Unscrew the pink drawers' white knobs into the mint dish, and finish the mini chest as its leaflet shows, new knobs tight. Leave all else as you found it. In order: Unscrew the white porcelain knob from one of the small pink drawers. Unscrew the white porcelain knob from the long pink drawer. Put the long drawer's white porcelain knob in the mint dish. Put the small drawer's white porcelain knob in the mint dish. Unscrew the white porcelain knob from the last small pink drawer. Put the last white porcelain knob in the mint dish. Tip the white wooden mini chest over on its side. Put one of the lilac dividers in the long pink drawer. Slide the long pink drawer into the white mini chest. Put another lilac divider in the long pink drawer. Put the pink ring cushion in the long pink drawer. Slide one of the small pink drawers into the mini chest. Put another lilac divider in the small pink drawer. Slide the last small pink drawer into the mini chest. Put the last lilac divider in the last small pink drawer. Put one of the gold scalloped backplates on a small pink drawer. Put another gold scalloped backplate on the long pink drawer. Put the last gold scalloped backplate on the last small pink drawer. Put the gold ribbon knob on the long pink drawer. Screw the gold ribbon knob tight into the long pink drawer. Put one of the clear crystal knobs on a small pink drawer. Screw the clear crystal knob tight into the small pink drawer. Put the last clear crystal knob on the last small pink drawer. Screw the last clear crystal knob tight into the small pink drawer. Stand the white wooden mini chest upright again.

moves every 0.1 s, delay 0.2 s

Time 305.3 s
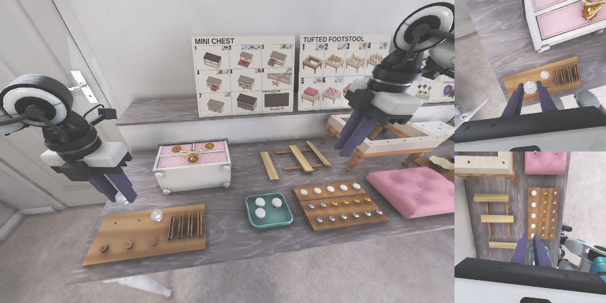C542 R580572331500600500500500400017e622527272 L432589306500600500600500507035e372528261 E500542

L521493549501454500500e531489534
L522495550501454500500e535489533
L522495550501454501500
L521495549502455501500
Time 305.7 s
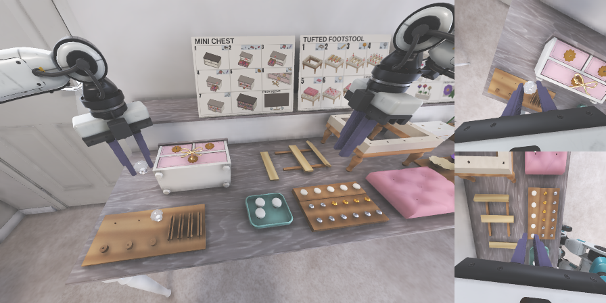C542 R580572331500600500500500400017e622527272 L441581325500600499571501571035e384522277 E500542

L520496547502456500500
L517497540502463500500
L513498531501472500500
L507499518501484500500
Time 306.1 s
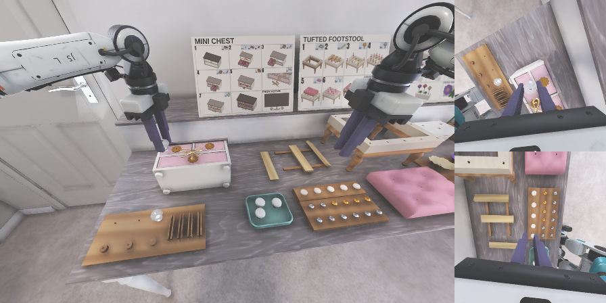C542 R580572331500600500500500400017e622527272 L450579347500600499509501600035e402518290 E500542

hold
hold
hold
hold
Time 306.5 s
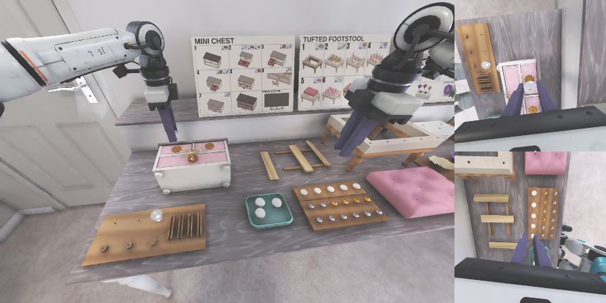C542 R580572331500600500500500400017e622527272 L454578355500600500481500598035e411518294 E500542

hold
hold
L499505499
L499509498
L499511498
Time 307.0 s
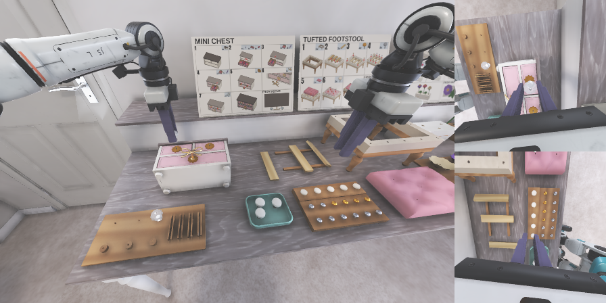C542 R580572331500600500500500400017e622527272 L454578355500600500482500598035e411518294 E500542

L500512500
L500511500
L500508500
L500506500
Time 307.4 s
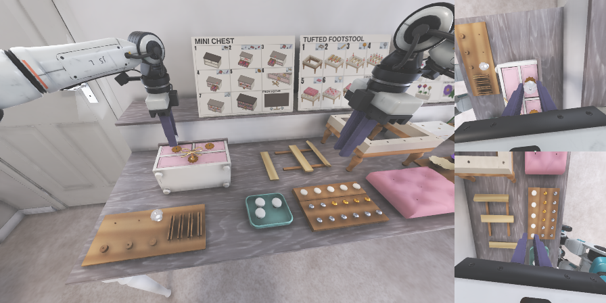C542 R580572331500600500500500400017e622527272 L453583355500600500482500598035e410520294 E500542

L500505500
L500504500
L500504500
L500504500
